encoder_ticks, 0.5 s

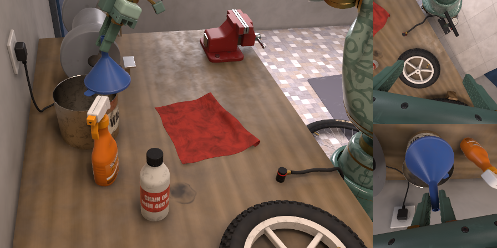R joints 69 77 -42 74 97 -97 49, 511 -655 261, 43 -23 -87, 47 88 0, 16. L joints 138 8 -96 79 -92 121 -150, 412 -4 432, 0 0 -100, 0 100 0, 110. Torso joints 340. Camera 1119 -65 723, -66 -38 -64, -54 84 5
2835,2925,1571,2887,3155,949,2605,16,3613,2142,958,2949,1002,3426,343,110,340

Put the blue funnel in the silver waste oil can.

2950,2780,1564,2656,2984,924,2646,12,3613,2142,959,2950,1002,3426,344,110,340
